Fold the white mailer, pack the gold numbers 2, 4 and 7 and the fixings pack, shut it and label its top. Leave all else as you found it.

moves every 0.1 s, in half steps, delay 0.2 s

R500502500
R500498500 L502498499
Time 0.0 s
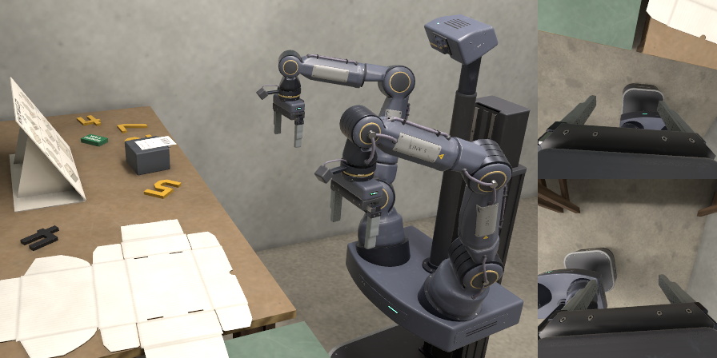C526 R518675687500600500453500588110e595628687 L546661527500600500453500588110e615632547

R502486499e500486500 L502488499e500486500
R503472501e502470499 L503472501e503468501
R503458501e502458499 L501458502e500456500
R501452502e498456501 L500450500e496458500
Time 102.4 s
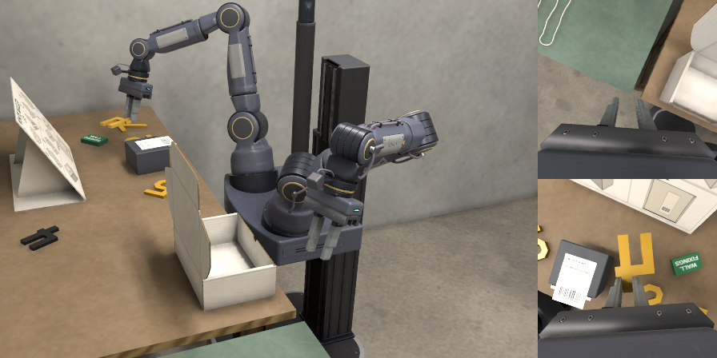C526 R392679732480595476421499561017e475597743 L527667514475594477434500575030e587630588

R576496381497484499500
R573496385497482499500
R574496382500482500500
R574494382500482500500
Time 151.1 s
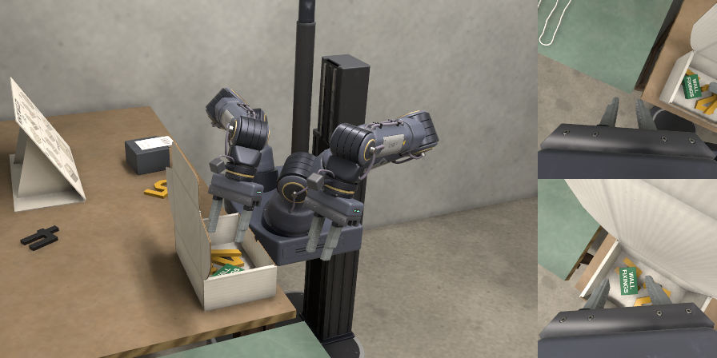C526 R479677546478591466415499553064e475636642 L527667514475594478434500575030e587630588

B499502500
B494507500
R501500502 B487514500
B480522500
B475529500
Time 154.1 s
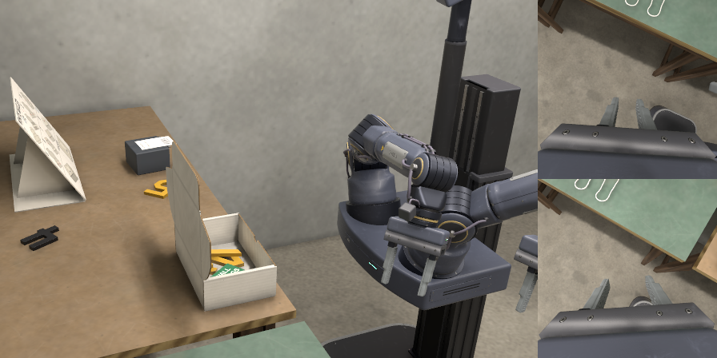C526 R568676500478591466415499553064e564636595 L617667467475594477434500575030e676630542

R412480578496468509500 L400482537480542497500e481494476
R403476587497466511500 L387480543479546495500e474492468
R398476589497468511500e404466611 L381476558480546492500e461480468
R403478587497472508500e419478608 L386474571485542488500e449462475
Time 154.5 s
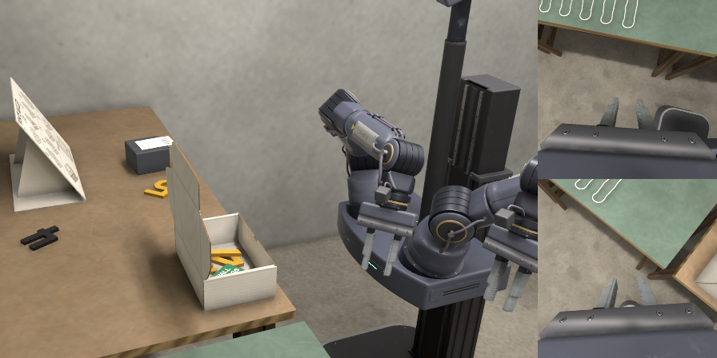C526 R554673512480589459407496537030e544623611 L600664473471592473453510588030e674628539

R407478585497474508500e432484603 L391472582489536483500e434450482
R411478580497478506500e445490598 L396472586491532482500e422442489
R409480581498478505500 L394472591492532480500e410436497
R409480581498480505500 L394472591492534480500
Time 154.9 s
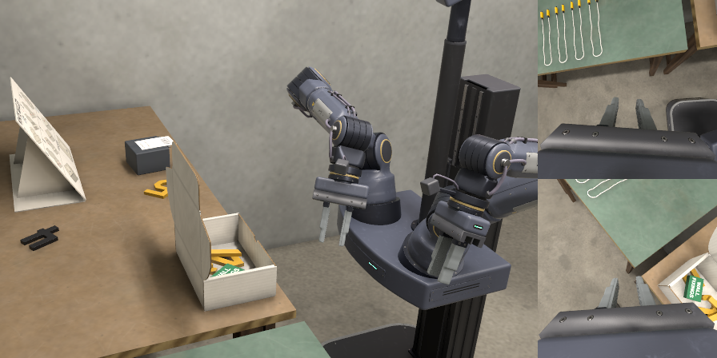C526 R533668529483586453402490517031e527617633 L576658486471591472483524596030e663621534

R413480579497480508500 L397472588492532480500
R409478581497480508500 L395474584493534481500
R408478584498480505500e471516587 L394480564494538485500
R406478588498480505500e473522586 L392486543497544490500
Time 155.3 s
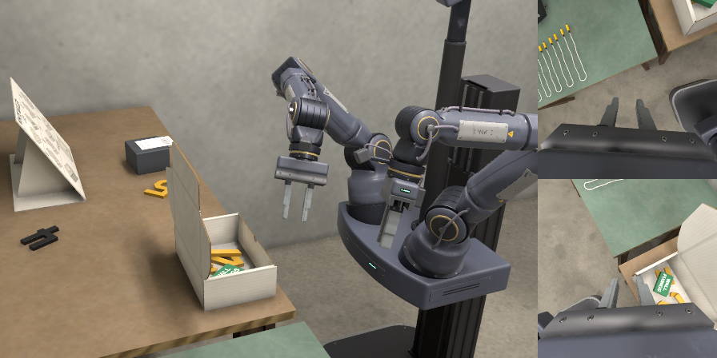C526 R514663546486585449401485502031e518617654 L554652504478594472510530595030e643606536

R401476592497480506500e478524584 L390492523499550494500
R402476594497480506500e485526575 L394496508499554498500
R400476597497482506500e486528568 L390500501499556498500
R403476596499482507500e487530557 L392500500502556499500
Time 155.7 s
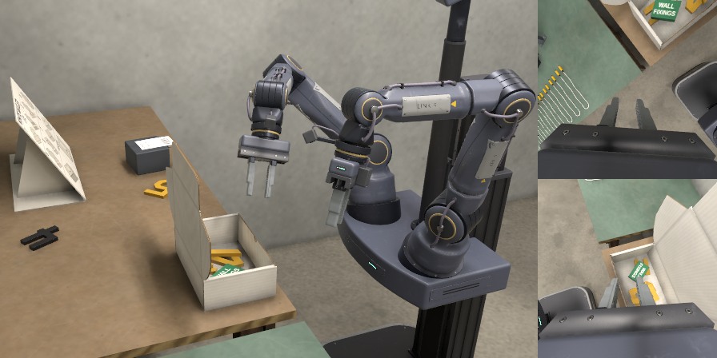C526 R494658564490583445403481488031e513620672 L531649515479595476541530586030e618594553

R402476594499482507500 L394500499502556499500
R401476595498482505500 L394500499502556499500
R405478590498482505500 L398502499500552500500
R416482578498484505500 L410502500500546500500
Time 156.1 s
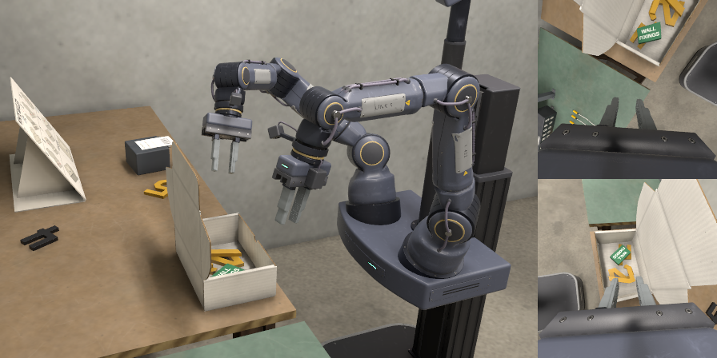C526 R473653584494582443406476476031e510626685 L508649515474596487572529563030e593595560

R438486550498488505500 L436500498500532500500
R464494521 L461500495500516500500
R481498503 L478498493
R485500497 L484500495
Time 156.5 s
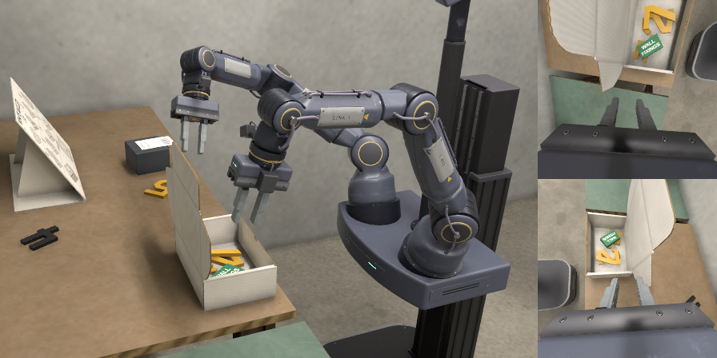C526 R455649600498580441410473466031e507631686 L489649515473596496589527537030e573604555

hold
hold
hold
hold
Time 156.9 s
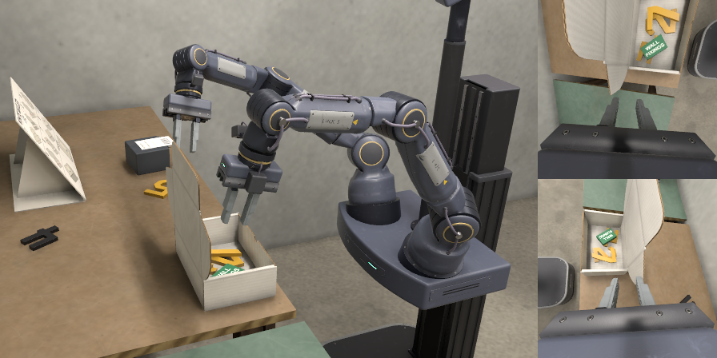C526 R452648600498581441410472465031e506632683 L485649514472596496590527535030e569607553

hold
R504500498
hold
R504500498
hold
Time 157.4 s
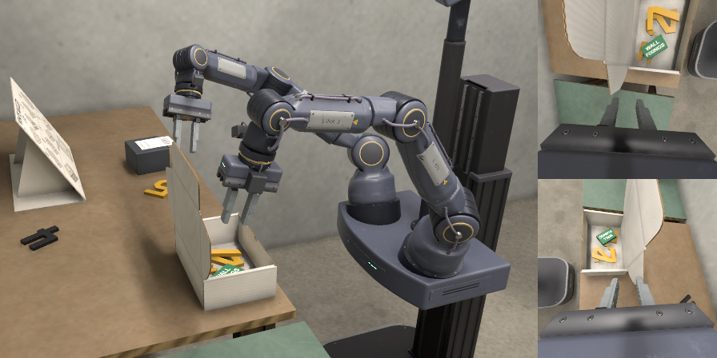C526 R452648600498581441410472466031e506632683 L485649514472596496590527535030e569607553

hold
R498500496 L497500499
R475502479 L470502495
R450508461500498500500 L442508492
R448520457 L438520494
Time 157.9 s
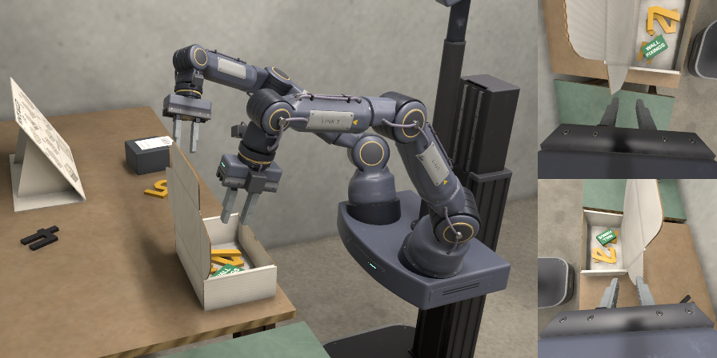C526 R451648599498581441410472466031e506632682 L485649514472596496590528535030e569607553

R463530468 L453526495
R481540485 L475532500
R493552495e484528517 L492540502
R505552504500500500500 L506542503500498500500
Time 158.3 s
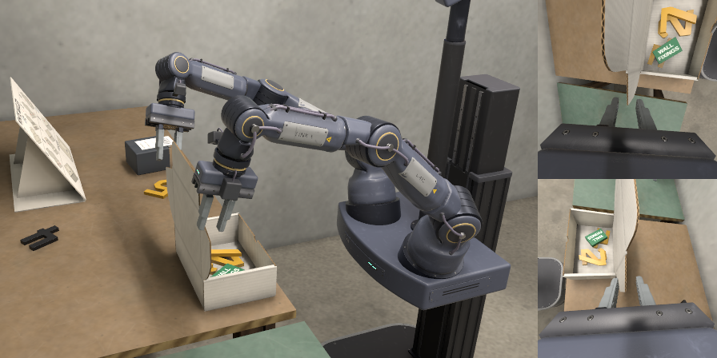C526 R442652591499581441411473465031e502636667 L474652513472596496590527535030e556619549

R514546506501500497500 L516536505501498497500
R531532511503500492500 L530528509503500492500
R540518515503500489500 L540516515503500489500
R532506513503500492500 L532506513503500492500
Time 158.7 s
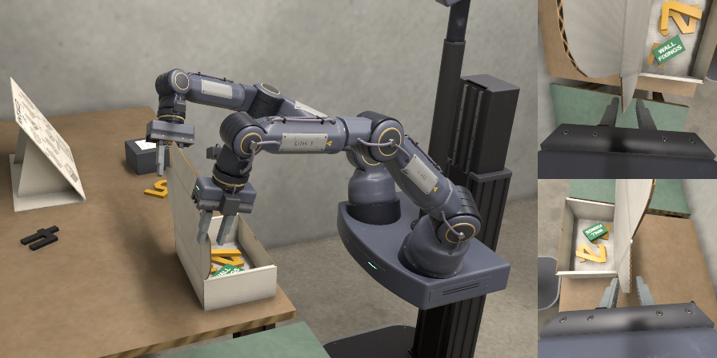C526 R443663591500581442410474464031e500641672 L474661513474596497590526536030e558617551

L514502506503500496500
L503502501
hold
R503502501500500500469 L502502499500500500470
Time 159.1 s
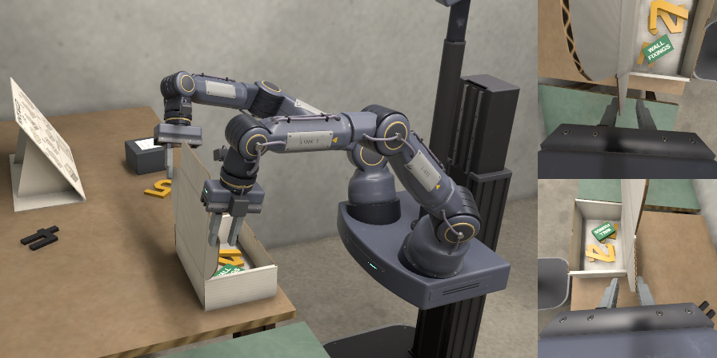C526 R448664593504582443409479464031e500641677 L479662515478598499591521536030e561614552

L502500499
hold
hold
hold
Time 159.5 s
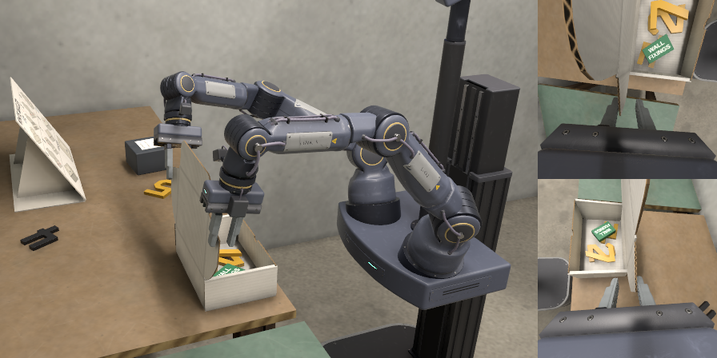C526 R448665593504582443409479464030e500641677 L479662515478598499591520536021e560614552

hold
R502500499500504500500 L503500501501496502500
R512502501496522500500 L512502505505478504500
R522504504491544500500 L520504512508456507500e527468526
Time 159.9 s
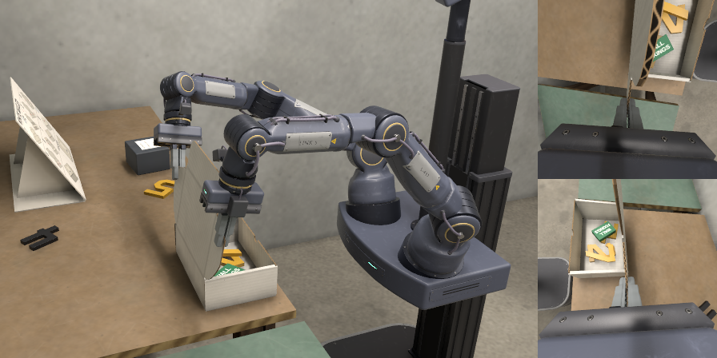C526 R448664593504582443409480464002e500641677 L479662515479598499591520536002e560615552

R532506506487554500500 L524506519509446509500e531466533
R533506503486558498500 L524506519511442508500e531468533
R533508499487556498500 L522508520513444507500
R531506495487554498500 L518506522513444507500
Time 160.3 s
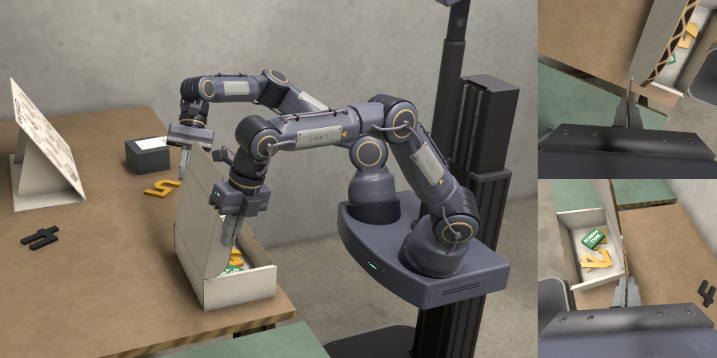C526 R451665594489578439403479490002e505636690 L482663517475597497578522559002e565609556

R530508493487556498500e554436504 L517508525513442507500
R528506490487556498500 L516506526513442507500
R528508488487554498500 L512506528512444510500
R527506486487556498500 L510506528512444510500
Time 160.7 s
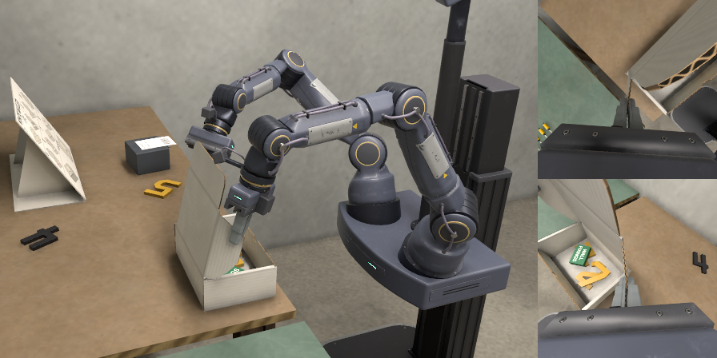C526 R458667593462572442409482537002e516623696 L486664521471596494542518589002e571604562

R526506484486554498500 L508506528514444509500
R525508483486556498500e529462444 L506506529514444510500
R523508479484554499500e510480445 L504506529514446513500e511492542
R521508480482554500500 L504506529512446514500
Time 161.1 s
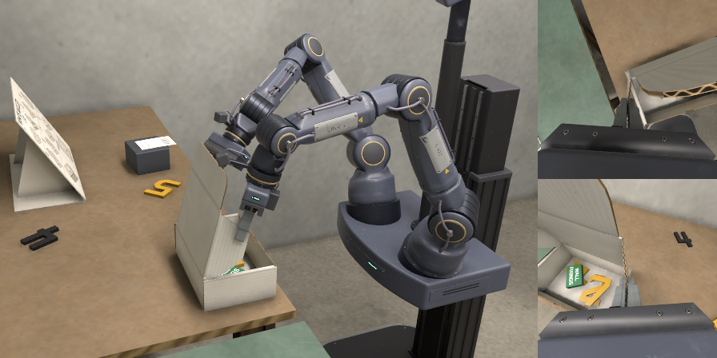C526 R463668591442567454431489572002e528609687 L488666527469594490502511599002e574601568

R521512480481550503500 L503510528511448517500
R523518483480544508500 L507514526509456522500
R526530493478530523500 L517526523500470534500
R526540502481514537500 L525536518491486543500
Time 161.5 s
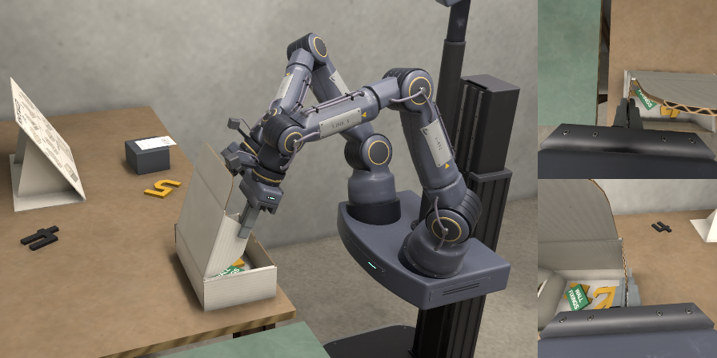C526 R467670587426560470463500593002e529606676 L488667532463592485464500593002e577600577

R524544508483504541500 L530542514485498544500
R520542508487498540500 L526540507482504539500
R513534507493494533500 L520532503482508530500
R508526507498492526500 L514524502485508519500
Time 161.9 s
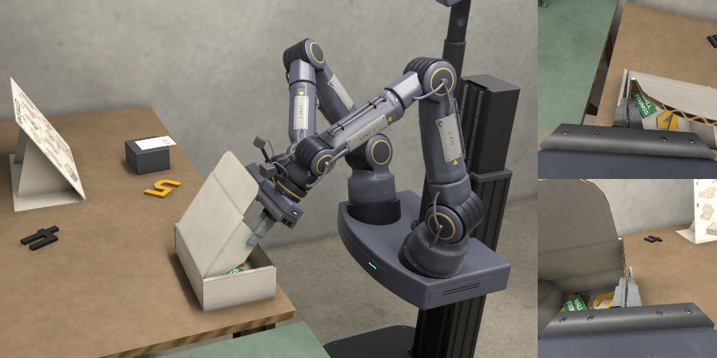C526 R472677588411534470471506595002e526608667 L493675535439575475456494590002e590595581

R506516503499494516500 L509514500489506510500
hold
hold
hold
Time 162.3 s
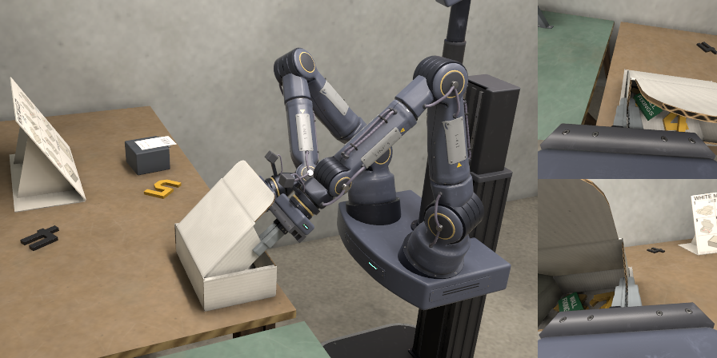C526 R473681589408519466466503594002e520613662 L495679536429564471461498592002e594594576

hold
L501500502502500499540
L503500501502500499540
L503500501500500500540
L503500501500500500540
L501502502500500500540
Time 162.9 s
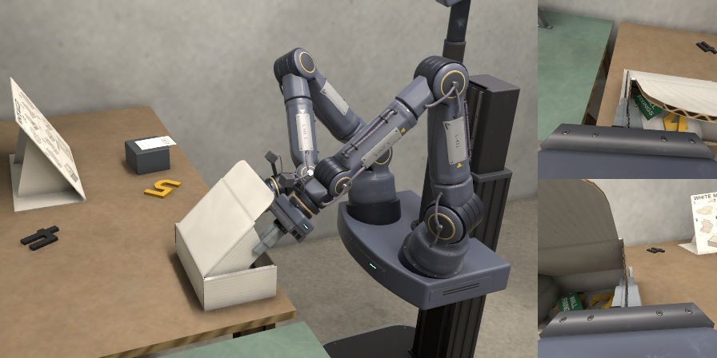C526 R473681589408519466466503594002e520613662 L495679536429564472461497592006e595594575

L502502499500500500539
hold
hold
hold
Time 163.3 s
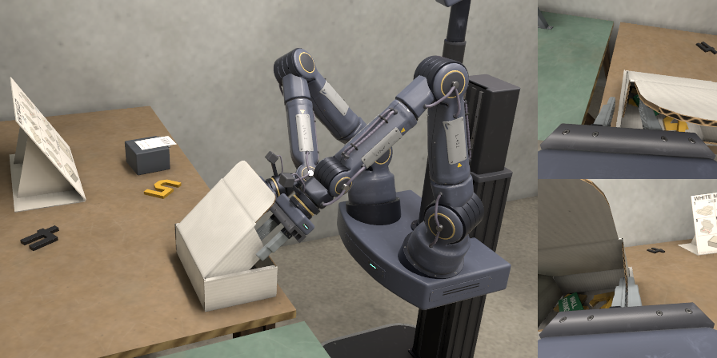C526 R474681589408519466466503594002e520613662 L495679536428564472461498592042e595593575

hold
hold
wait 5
L506496503
L526478511
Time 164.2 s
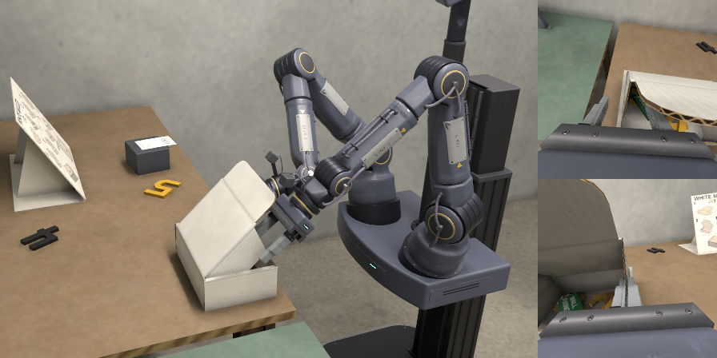C526 R474681589408519466466503594002e520613662 L496679536429564472461498592066e595593575

L546458519498502496500
L551450521487508489500
L546452519474516480500
L540456515463522472500
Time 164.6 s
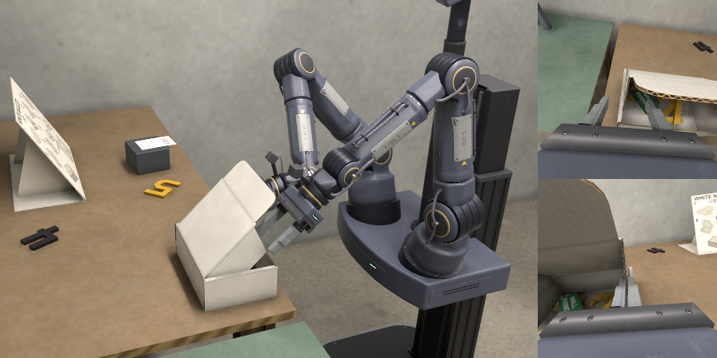C526 R474681589408519466466503594002e520613662 L500675537429564472462498592066e601592579

L537456515454528463500
L536456513450530461500
L534454514447530460500
L533454512448530462500e524514551
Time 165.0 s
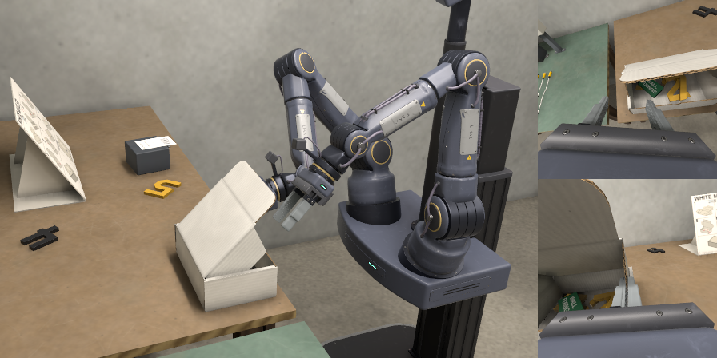C526 R474681589408519466466502594002e520613662 L509665541437570466478526594066e611593592

R500502500 L532456513450532461500e521512541
L519452515457534461500e516504517
L498450522466534461500e503496492
L467444531480538461500
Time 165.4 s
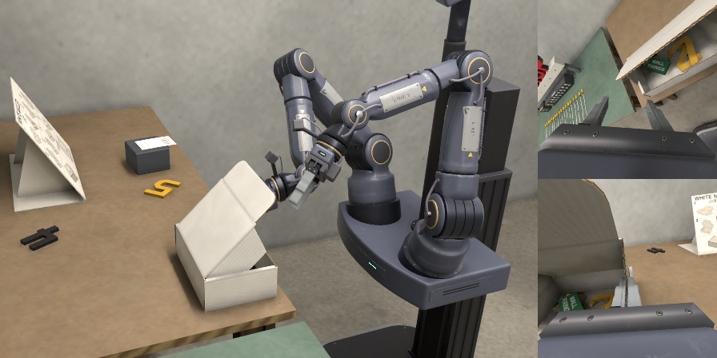C526 R473681589408519466466502594002e520613662 L517654544449571452516563576066e616596601

L439440539493540461500
L425436542502542461500
L422442545504542464500
L426466548508538473500
